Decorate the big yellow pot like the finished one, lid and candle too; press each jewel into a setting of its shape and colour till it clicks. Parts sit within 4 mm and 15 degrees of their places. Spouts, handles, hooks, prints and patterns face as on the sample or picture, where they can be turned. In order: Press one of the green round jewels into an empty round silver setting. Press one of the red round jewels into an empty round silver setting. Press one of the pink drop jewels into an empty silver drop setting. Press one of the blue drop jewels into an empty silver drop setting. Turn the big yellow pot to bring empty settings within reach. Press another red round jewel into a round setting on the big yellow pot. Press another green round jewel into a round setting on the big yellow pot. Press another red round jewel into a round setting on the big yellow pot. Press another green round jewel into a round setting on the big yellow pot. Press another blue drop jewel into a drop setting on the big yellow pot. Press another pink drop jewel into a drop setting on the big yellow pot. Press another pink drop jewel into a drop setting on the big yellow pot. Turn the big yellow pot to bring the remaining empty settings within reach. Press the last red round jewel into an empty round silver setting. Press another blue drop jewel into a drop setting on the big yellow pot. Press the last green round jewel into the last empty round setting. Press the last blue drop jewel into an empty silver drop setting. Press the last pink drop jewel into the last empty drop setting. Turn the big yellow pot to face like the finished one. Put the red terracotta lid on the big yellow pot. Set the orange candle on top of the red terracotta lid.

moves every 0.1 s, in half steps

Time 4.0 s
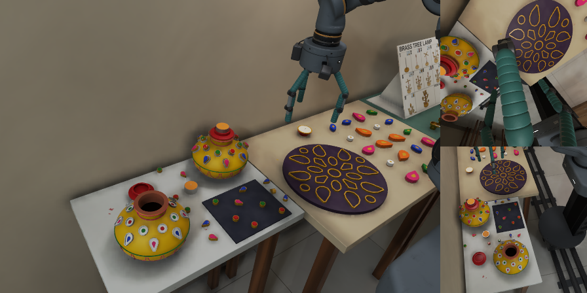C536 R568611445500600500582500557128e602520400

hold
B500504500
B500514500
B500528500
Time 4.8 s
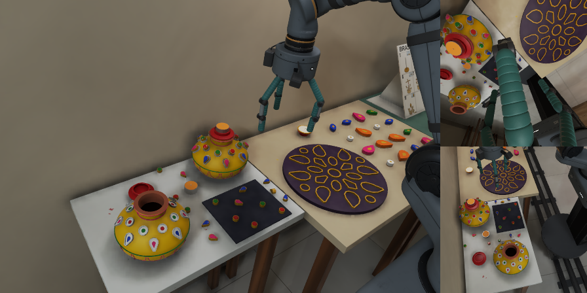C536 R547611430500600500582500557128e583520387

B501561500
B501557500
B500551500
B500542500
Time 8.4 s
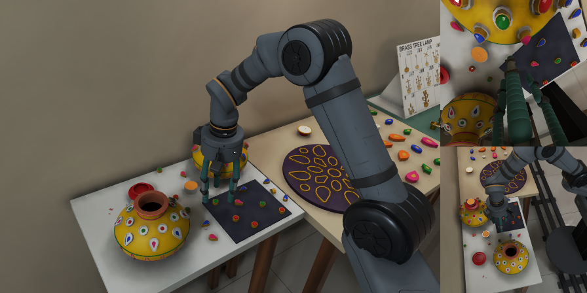C536 R511656410501600499583500556055e541544377

R498522499
hold
hold
hold
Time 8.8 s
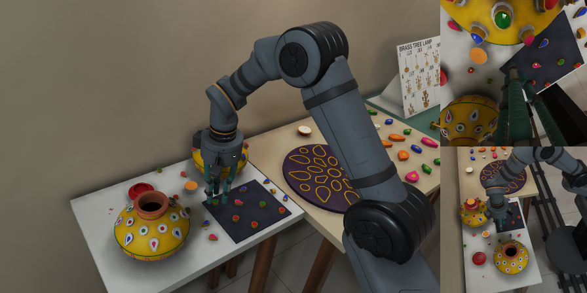C536 R511658410500600500583500556030e541546378

R499508502500488500500
R497514503500478500500
R497516503502484501500
R497510501
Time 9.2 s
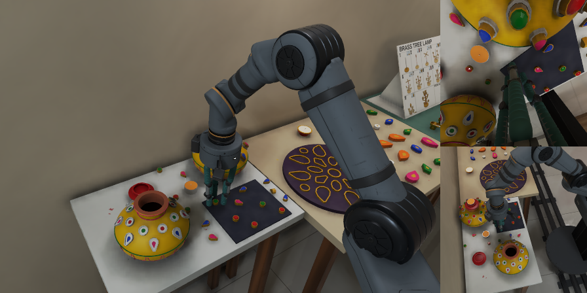C536 R510661411500600500576500565030e540547379

R500506500
hold
hold
hold
R501498498500500500470
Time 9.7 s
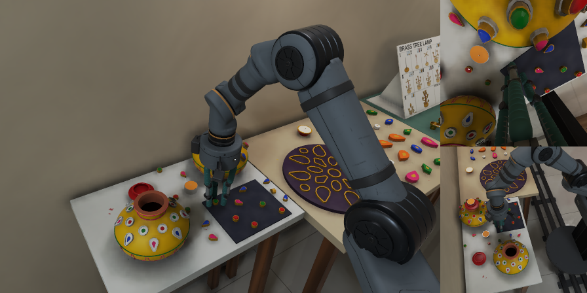C536 R510661411500600500576500565030e540547379

hold
R501500498
hold
hold
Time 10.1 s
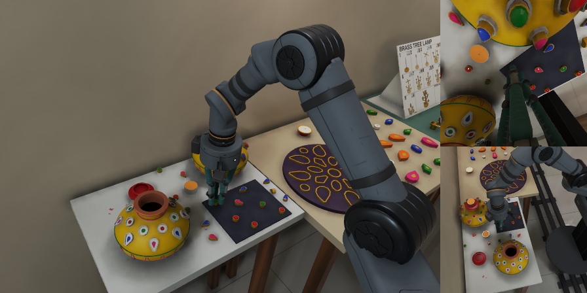C536 R510661410500600500576500565015e540547378

hold
hold
hold
R499490497499500502500
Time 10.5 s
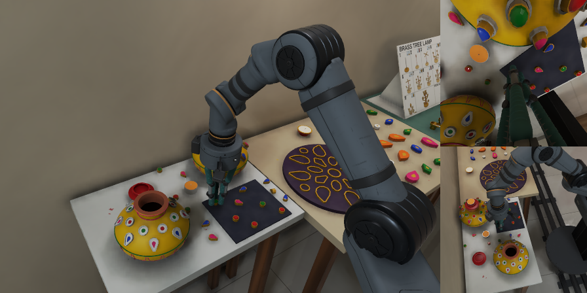C536 R510661410500600500576500565014e540547378

R494472489498500504500
R486454471500502511500
R475442451503506520500
R467438433503506529500
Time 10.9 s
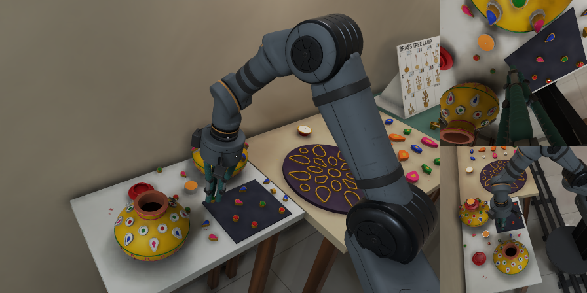C536 R507652404491600502577506563014e545540372

R461440421504506534500
R457444420504508534500
R455448419502508533500
R456454422502506531500
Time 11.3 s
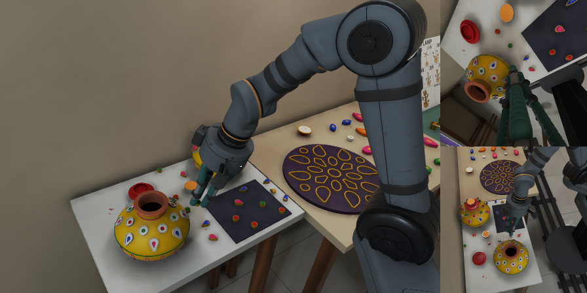C536 R498640387467594507577522559014e557530357

R461464432502506527500
R466480450501504520500
R470500468500502511500
R478508485
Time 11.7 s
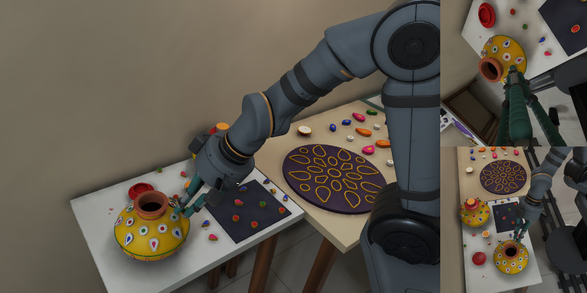C536 R491636376454588510575532557014e561528350

R489504495499500502500
hold
hold
hold
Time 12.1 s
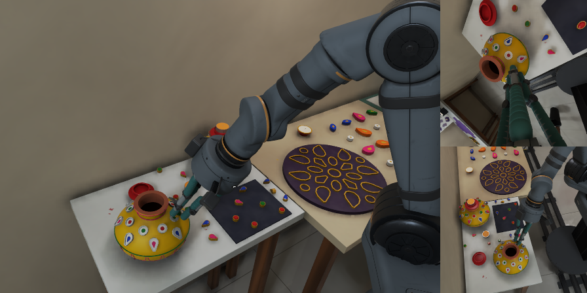C536 R490636375454588509575533557014e561529350

R498504499
R498506499
R496508500
R495508502
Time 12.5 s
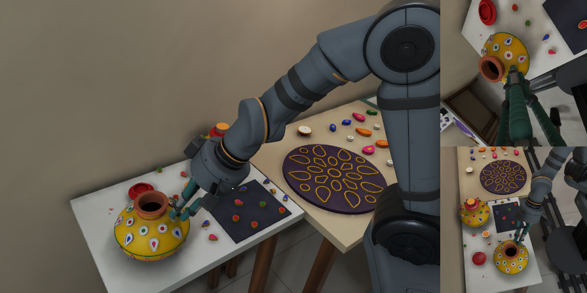C536 R489637375454588509575533557014e560529350

R495512502
R493514501
R493516501
R490520503500500500500
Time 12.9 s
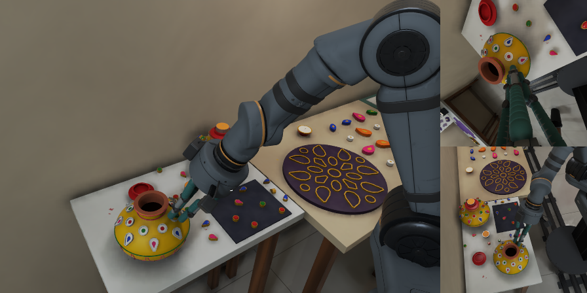C536 R488638376453588510575534557014e559531351

hold
hold
R493514501
R496508500
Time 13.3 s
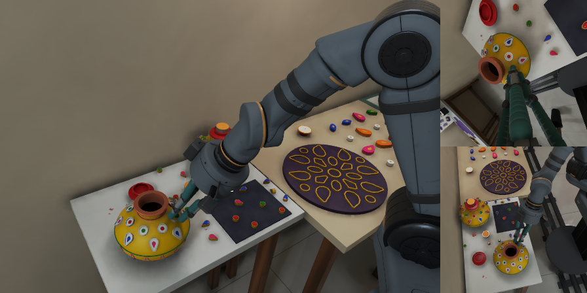C536 R488639376452587510575534557014e559531351

hold
hold
R498504499500500500516
R498502499
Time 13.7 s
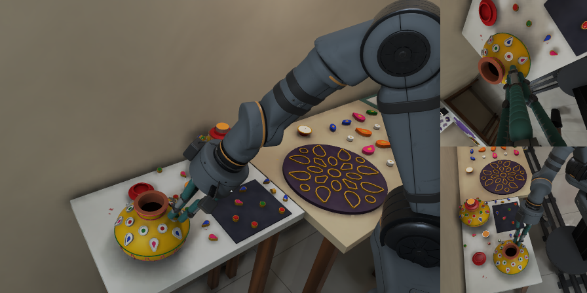C536 R488639376453588510575534557014e559531351

R500500500
R504498500
R521500491499500497500
R539508488499502493500
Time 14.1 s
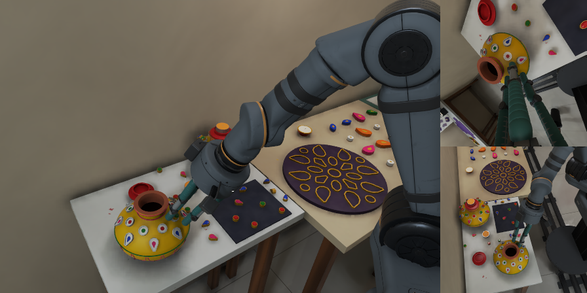C536 R490639375454588510575533557030e560530350

R559522498494508483500
R572538514491514475500
R572548536489518469500
R571548553488518465500
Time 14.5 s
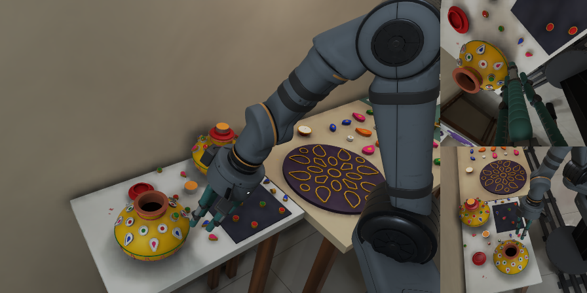C536 R504645378469595507584524549030e557528353

R565544563488518465500e453520552
R560542570490518466500
R559536567493516469500
R551528555495512474500
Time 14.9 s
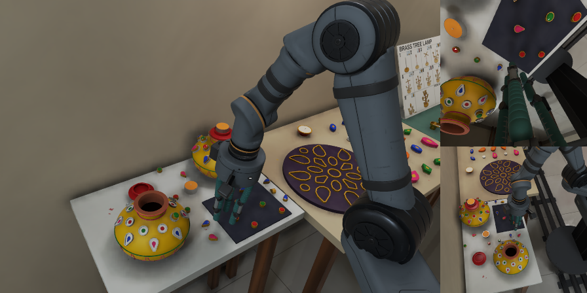C536 R516653390490599502592509538030e549534365

R540524535498508484500
R530520516499504493500
R519512508
R506504502
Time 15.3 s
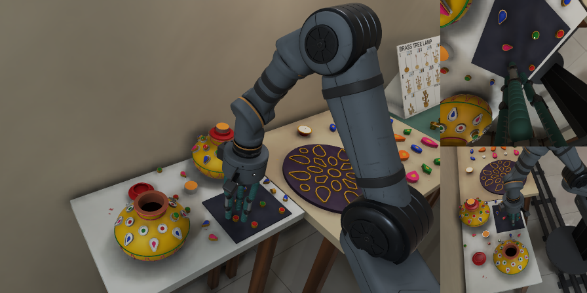C536 R524658396500600499594501533030e547537370

hold
hold
R499508502501486498500
R497516503501474498500
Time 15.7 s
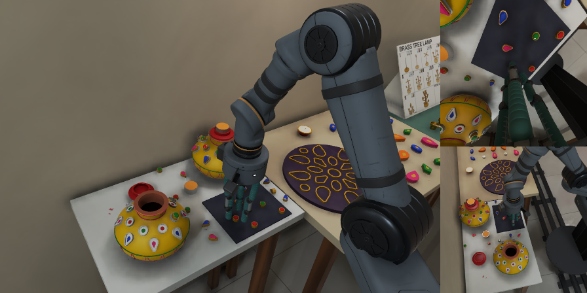C536 R524658396500600500594500534030e547537371

R497516501500480500500
R499512502
R500506500
hold
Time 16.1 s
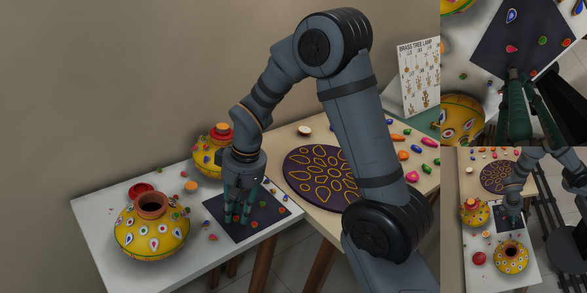C536 R523661397500600500589500545030e545539372

hold
hold
R500500500500500500470
R502500501
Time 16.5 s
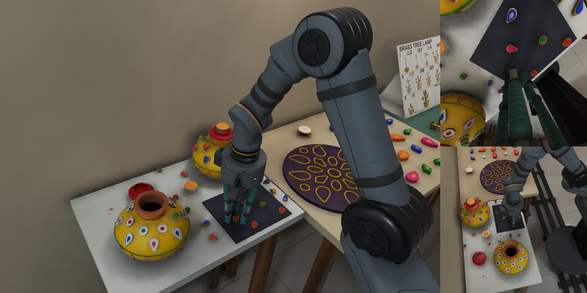C536 R523661397500600500590500545027e545539372

hold
hold
hold
hold
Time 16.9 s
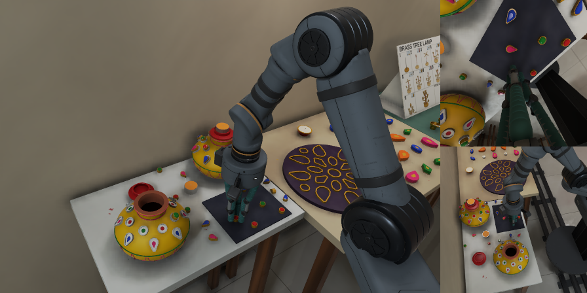C536 R524661397500600500590500545015e546539372

hold
hold
R498498499
R493482497499504502500
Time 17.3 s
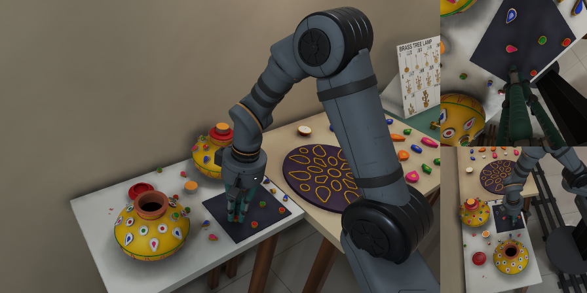C536 R523661397500600500590500544015e546539372

R486464497497510503500
R476458495490518504500
R468462494484526507500
R462466493484532508500
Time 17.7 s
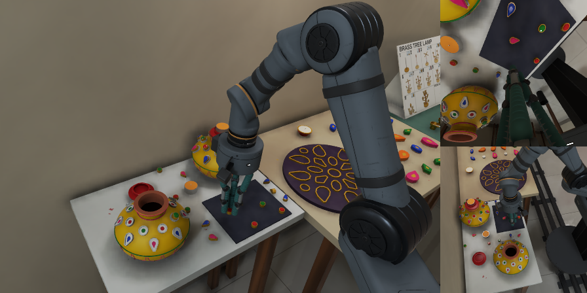C536 R518652395496600492595506529015e547536370

R460468492485534511500
R460468492485532511500
R460470492483530510500
R460472492484532508500
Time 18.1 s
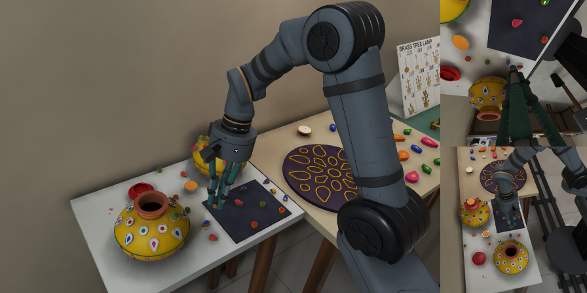C536 R509645394485597483599515504015e548536370

R458472492484532508500
R459474490484532508500
R459474490483532510500
R458474492485532511500
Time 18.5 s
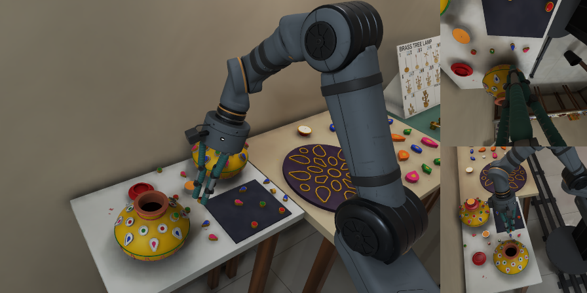C536 R500639391474594476595521478015e548536371

R456476491485532509500
R455480488484532508500
R456484486485530509500
R462496487491520507500
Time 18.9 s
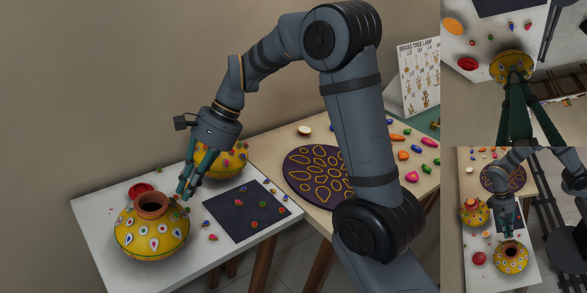C536 R490635389463589473586522455015e547536371

R470508488494510504500
R481510492497504501500
hold
hold
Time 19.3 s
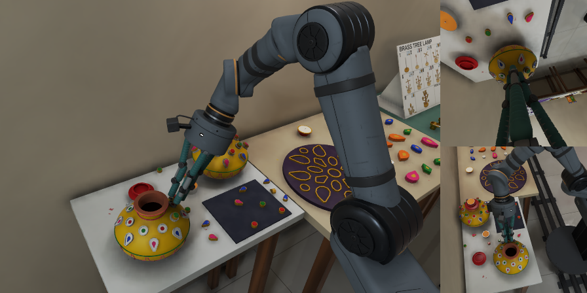C536 R487637388461588472585522452015e545536371

hold
hold
hold
R497502501
R496504500500498500500
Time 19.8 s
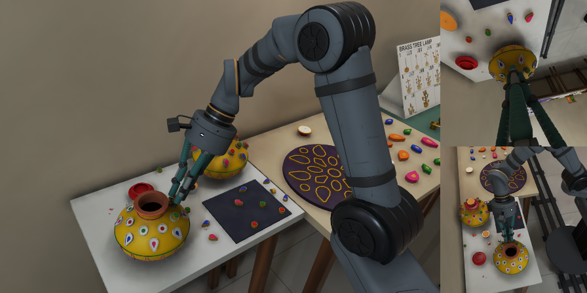C536 R487637388461588473585522452015e545536371

R494508500
R494510498
R494512498
R495512496
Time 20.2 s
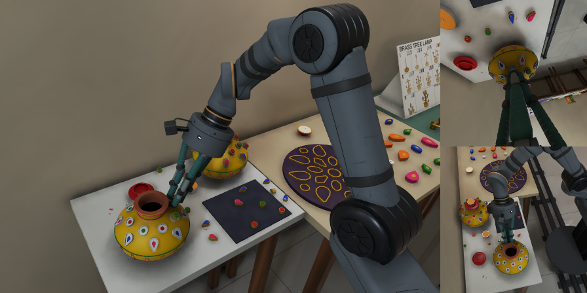C536 R486638387462588472585522453015e544537372

R493518495
R490522494
R491522494
hold
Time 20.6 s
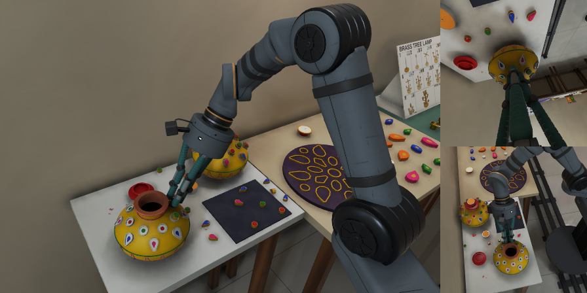C536 R486639387461588472585523453015e543538372

R494516498
R496510498
R496508498501500498500
hold
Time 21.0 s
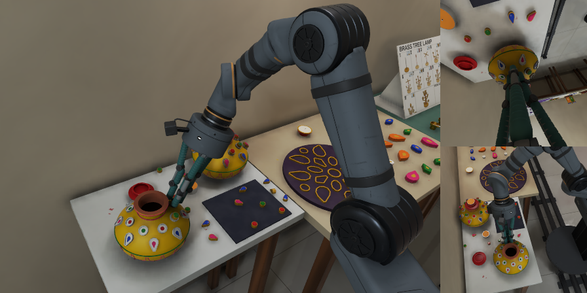C536 R486639387461588472585523453015e543537371

hold
R498506499500500500515
R500502500
hold
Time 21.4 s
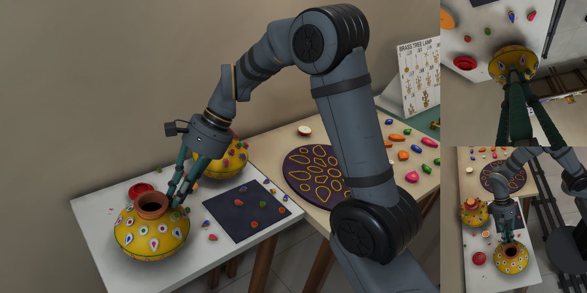C536 R486639387461588473585523453022e543537371

R504494502
R516490509501500498500
R529488514502498494500
R543498506510496487500
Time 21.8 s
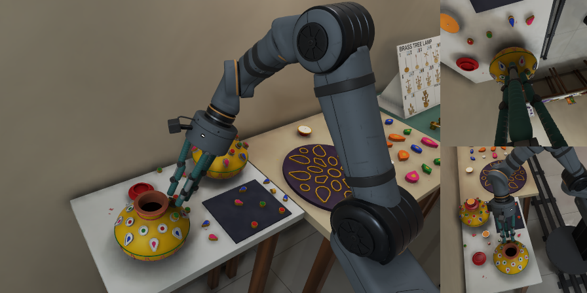C536 R488638388462589473585522453030e545536371

R551514492517494479500
R549530479521494476500
R545540473519494473500
R539546473520492471500
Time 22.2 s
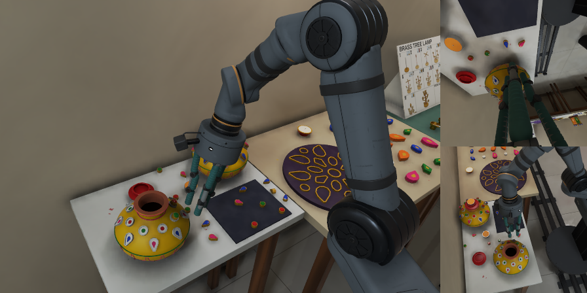C536 R500643385479597485590513460030e545533364

R534548475520492471500
R529552482519492475500
R524550488517494479500
R517544494510496487500
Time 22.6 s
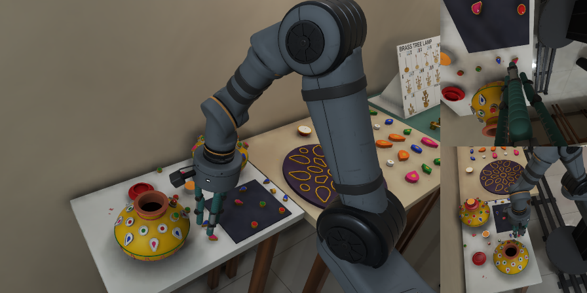C536 R506654382497600498594502466030e536533360

R510532497505498493500
R504518502
R502506501
hold
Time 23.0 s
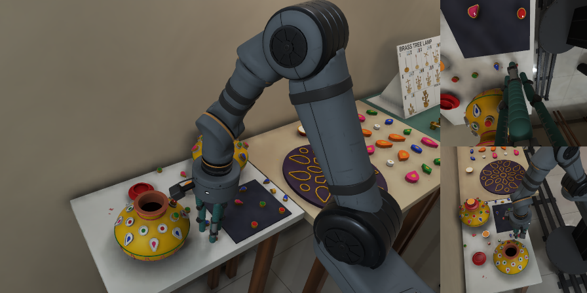C536 R508658381500600500594500466030e532535361

hold
hold
R502512501
R503522503
R503524503
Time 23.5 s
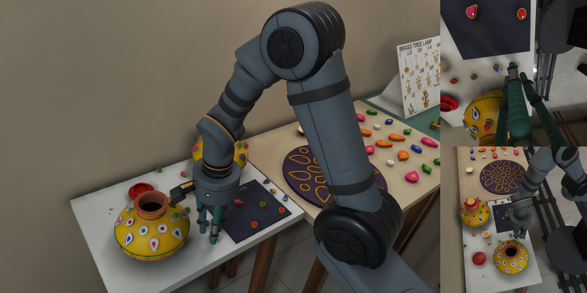C536 R508660382500600500594500466030e531536362

R502518501
hold
R500502500
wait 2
R500500500500500500470
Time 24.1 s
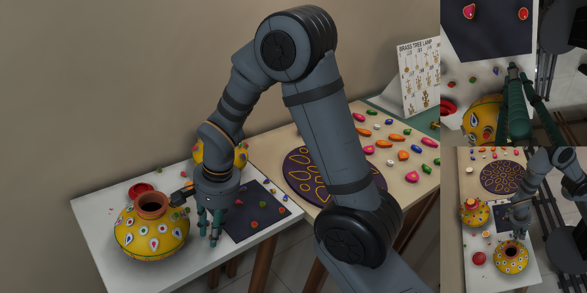C536 R508663382500600500594500466030e530537364

R499500502
hold
hold
hold
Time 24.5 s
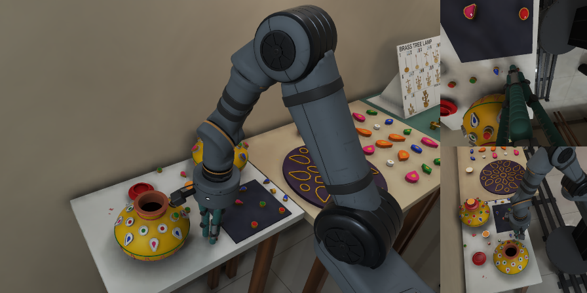C536 R508663382500600500594500466015e530537364

hold
hold
hold
R500490500500498504500
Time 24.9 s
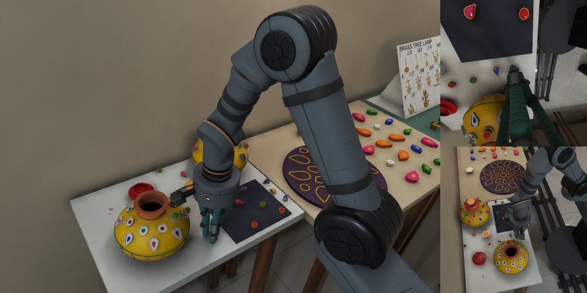C536 R508663382500600500594500466014e530537364

R497472501501494509500
R496462500500490517500
R494464500500484526500
R492470503502482531500
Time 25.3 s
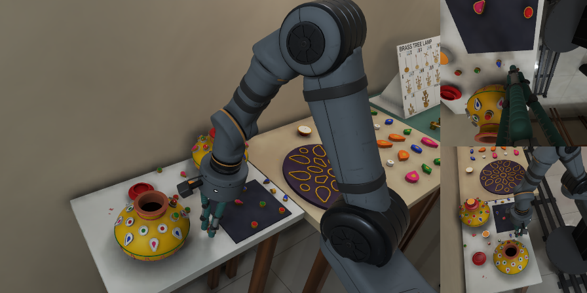C536 R507656382488599500596512474014e540533361

R492472503502480533500
R492474503501480535500
R492474503501480535500
R490472503501478535500
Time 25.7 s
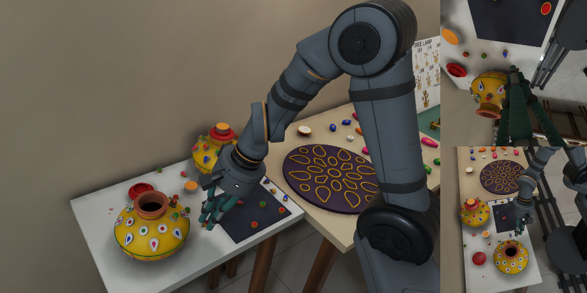C536 R505651383465594499593535488014e557533362

R488472502498478536500
R486474503500480537500
R485476505501480535500e553532508
R484476502501480535500e542534513
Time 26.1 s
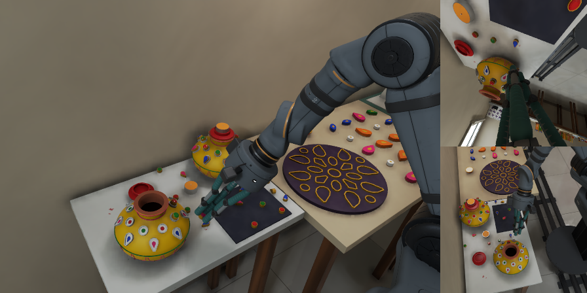C536 R502645383443582493582557502014e569538363

R484476502501480535500
R479482504502484531500
R471492501503488520500
R475498498500494511500
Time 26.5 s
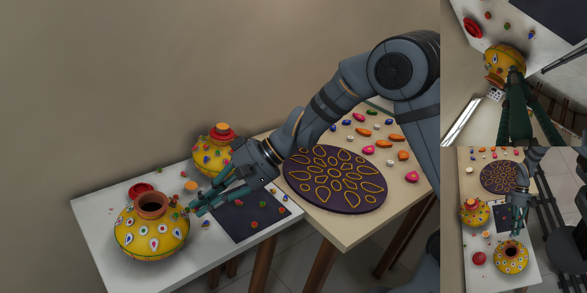C536 R498641384429569486567573512014e573544367

hold
R498500499
hold
hold
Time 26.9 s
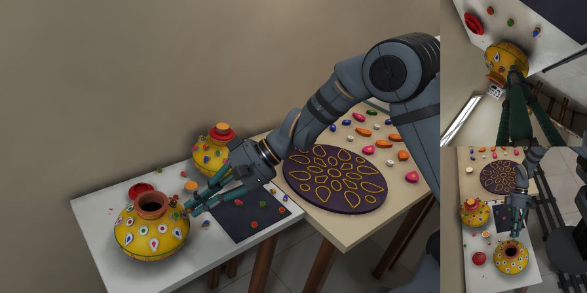C536 R496641383428567485566574512014e572544367

R494504500
R488506497
R489508495
R491508496502500501500
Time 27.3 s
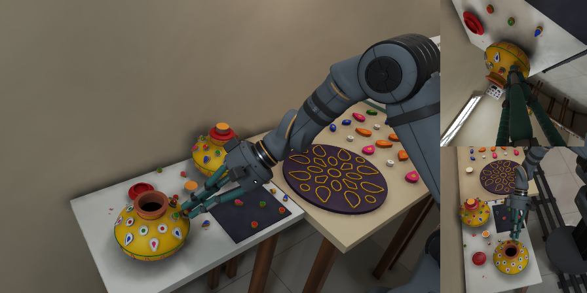C536 R495642383428567485566574512014e571545367

R492508499
R490510498
R486512497
R484514496
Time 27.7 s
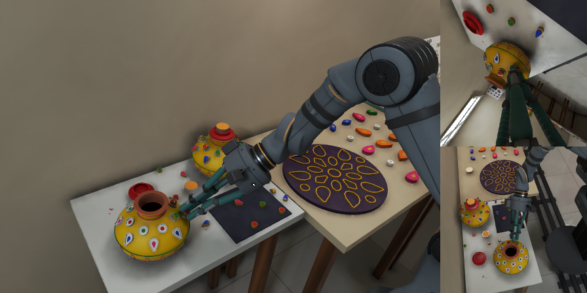C536 R494643383427567486566574512014e570546368

R483516495
R484516496
R488510497
R494506500
